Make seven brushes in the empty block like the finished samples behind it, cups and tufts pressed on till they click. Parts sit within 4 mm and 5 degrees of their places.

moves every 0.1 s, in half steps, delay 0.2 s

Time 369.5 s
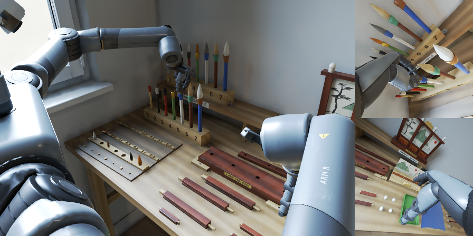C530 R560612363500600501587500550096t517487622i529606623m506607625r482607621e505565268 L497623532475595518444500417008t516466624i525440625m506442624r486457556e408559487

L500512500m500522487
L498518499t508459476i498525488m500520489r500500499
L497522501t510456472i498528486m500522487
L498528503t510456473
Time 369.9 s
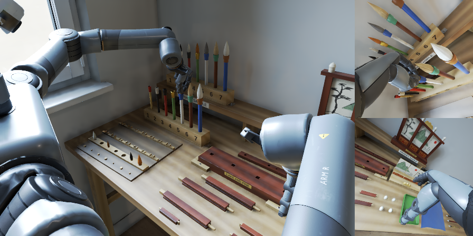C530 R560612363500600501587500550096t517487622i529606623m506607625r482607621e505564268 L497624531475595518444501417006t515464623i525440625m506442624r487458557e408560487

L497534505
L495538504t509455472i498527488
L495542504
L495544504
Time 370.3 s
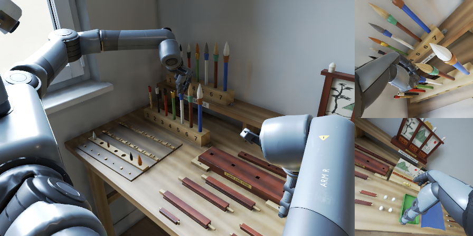C530 R560611362500600501587499550096t517487622i529606623m506607625r482607621e505564268 L497624531476595519444503417006t515464623i525440625m506442624r486458557e408560487

hold
hold
L494534506t507464482i498521492m500518491
L495524504t502487496i499507498m500506498
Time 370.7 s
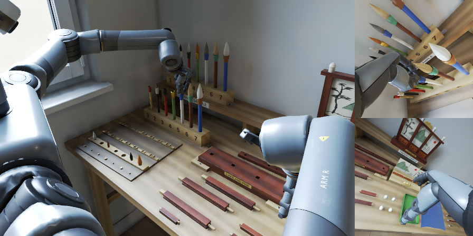C530 R560611362500600501587499550096t517487622i529606623m506607625r482607621e505565268 L497624531477595519444503417006t514463623i525440625m506442624r486458557e409560487

L497516505t500501500i500499500m500499500
L498510503t500501500i500499500
L499506502t500501500i500498500m500498500
L500498500t500501500i500498500m500498500
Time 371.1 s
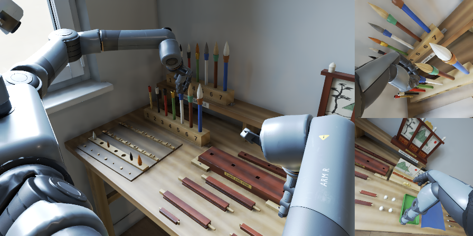C530 R560612363500600501587500550096t517487622i529606623m506607625r482607621e505565268 L497625532475595518444501417011t514467623i525438625m506441624r486458557e408560487

Lt501505500i500495500m500494500r500501502
Lt502507500i501494499m500493500r500501505
Lt502505500i500497499m500495500r500502506
Li500500499m500499500r500501506
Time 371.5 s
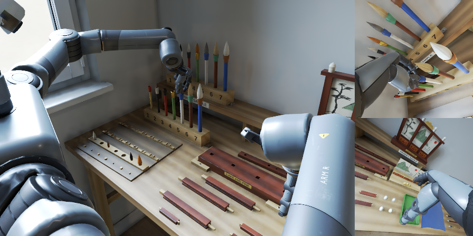C530 R560612363500600501587500550096t517487622i529606623m506607625r482607621e505565268 L497624532475595518444500417020t515471623i525433625m506435624r487459559e408560487

Lt501500500i500502500r500501505
hold
Lr500500502
L500496500
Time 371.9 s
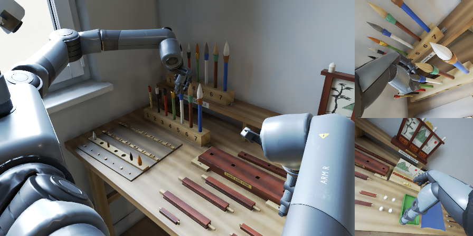C530 R560612363500600500587500550096t517487622i529606623m506607625r482607621e505565268 L497624532475595518444500417023t516473623i525434624m506434624r487460566e408560487

L500474500
L498448499
L494420494
L488412485t500498500i500502500m500502500
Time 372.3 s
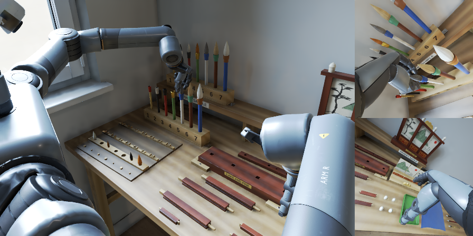C530 R560612363500600500587500550096t517487622i529606623m506607625r482607621e505565268 L497619532475595518444500417022t517473623i525434624m506434624r487460566e408558487

L471452460499498502500t501496500
L455506437499494502500t502484496i499508498m500507498r500500498
L449546428501494503500t500497500i500502500m500501500r500500501
L449564428501494503500t499503501i500499501m500499501r500500501
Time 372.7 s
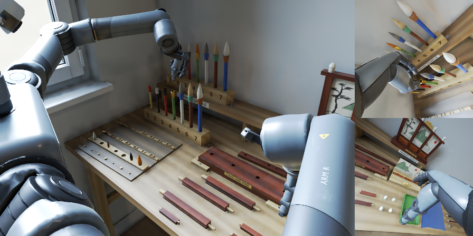C530 R560612363500600501587500550096t517487622i529606623m506607625r482607621e505565268 L491609523474595517445500416014t517467623i525437624m506437624r487460566e401554486

L451570429499492502500
L452570430499492502500
L451570429498494503500
L451568429498494503500
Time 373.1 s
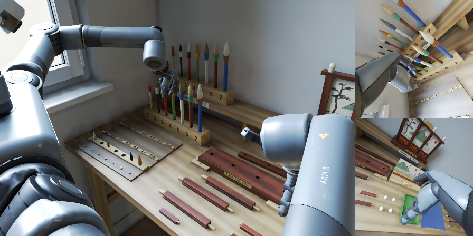C530 R560612363500600500587500550096t517487622i529606623m506607625r482607621e505565268 L480623508473595517450501414017t517470624i525436625m506436625r487460567e394555486

L452568430499494502500
L452568430501494503500
L451568429501494503500
L451568429499494502500e512514503
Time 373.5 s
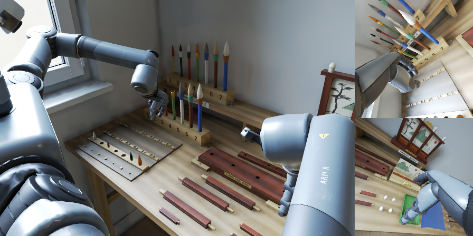C530 R560612363500600500587500550096t517487622i529606623m506607625r482607621e505565268 L470637493471594516453500412017t516470624i525436625m506436625r487460567e392557486

L451568432499494502500
L455564434501494503500
L463552447501494503500
L474536464499496502500
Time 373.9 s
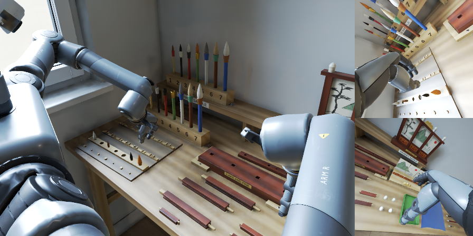C530 R560612363500600501587500550096t517487622i529606623m506607625r482607621e505565268 L459651478470594515457501410017t516470624i525436625m506436625r487460567e395562487

L486518481
hold
hold
L500500500
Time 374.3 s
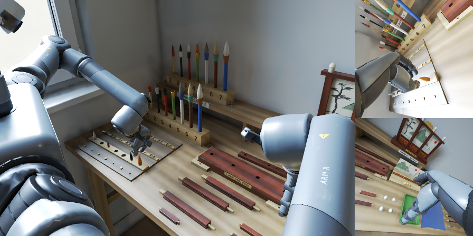C530 R560612363500600501587500550096t517487622i529606623m506607625r482607621e505565268 L456656473469594514458500409017t516470624i525436625m506436625r487460567e397565488

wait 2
L502516501
L502532504
L502538504
L502538501
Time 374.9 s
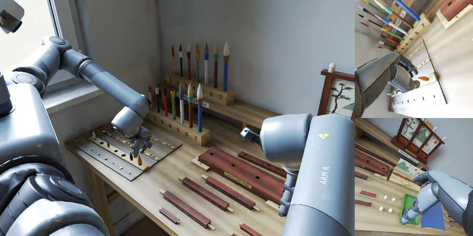C530 R560612363500600501587500550096t517487622i529606623m506607625r482607621e505565268 L456659473469594514458500409017t516470624i525436625m506436625r487460567e398567488

L500534500
L500528500t500496500i500504500m500503500
L500516500t500494500i499506500m500505500
L500506500i499507500m500505500
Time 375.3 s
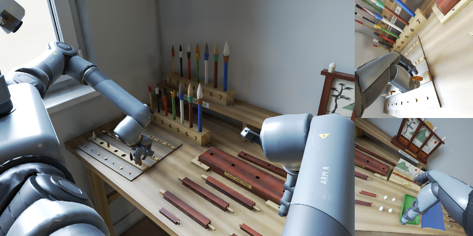C530 R560612363500600500587500550096t517487622i529606623m506607625r482607621e505565268 L456667473469594514458500409016t516469624i525437625m506437625r487460567e401571488

Lt500499500i500503500m500506500
Li500501499m500506500
Lm500503500
Lt501491497i499506498m500501498r500500499
